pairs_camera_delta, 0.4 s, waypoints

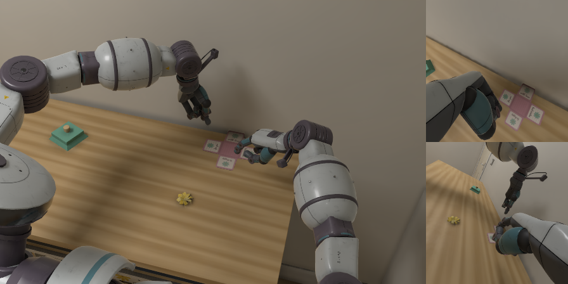R 138 67 1546, -12 64 76, -64 -64 43, 0, tips 44 96 117, 40 136 149, 7 49 80. L -22 -69 1663, 48 83 30, 53 0 -85, 0, tips 30 -55 100, 26 -60 154, 8 -54 93. Base. Camera 2055, 3 -72 -69

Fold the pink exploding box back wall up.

R: position x=-6 y=-18 z=+122 rotation rx=+0.1 ry=+0.7 rz=+0.2 thumb thumb_x=+0 thumb_y=+0 thumb_z=+0 index index_x=+0 index_y=+1 index_z=+0 middle middle_x=+0 middle_y=+0 middle_z=+0 | L: position x=+0 y=+0 z=+1 rotation rx=-0.1 ry=+0.0 rz=+0.0 thumb thumb_x=+1 thumb_y=+0 thumb_z=+0 index index_x=+0 index_y=+0 index_z=+0 middle middle_x=+0 middle_y=+0 middle_z=+0 | base forward=+0 left=+0 turn_left=+0.0
